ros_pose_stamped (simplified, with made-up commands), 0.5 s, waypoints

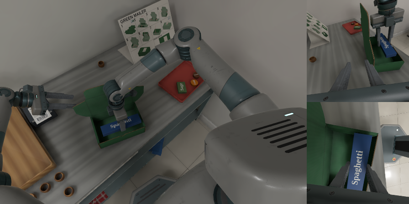R 511 26 95, -11 2 -99, -98 15 11, 50. L 700 185 178, -12 -81 -57, -99 15 0, 44. Base. Camera 127 155 961, 41 -34 -85, -54 -84 7
right_pose: {position: {x: 0.5110, y: 0.0257, z: 0.0955}, orientation: {x: 0.652, y: -0.757, z: -0.041, w: 0.035}}
right_gripper: {position: 0.0498}
left_pose: {position: {x: 0.7003, y: 0.1848, z: 0.1781}, orientation: {x: 0.578, y: -0.672, z: 0.302, w: 0.351}}
left_gripper: {position: 0.0440}
base: {forward: 0.0000, left: 0.0000, turn_left: 0.000}

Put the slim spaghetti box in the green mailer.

right_pose: {position: {x: 0.5047, y: 0.0324, z: 0.0232}, orientation: {x: 0.649, y: -0.759, z: -0.039, w: 0.032}}
right_gripper: {position: 0.0480}
left_pose: {position: {x: 0.7005, y: 0.1834, z: 0.1785}, orientation: {x: 0.579, y: -0.672, z: 0.302, w: 0.350}}
base: {forward: 0.0001, left: 0.0000, turn_left: 0.000}
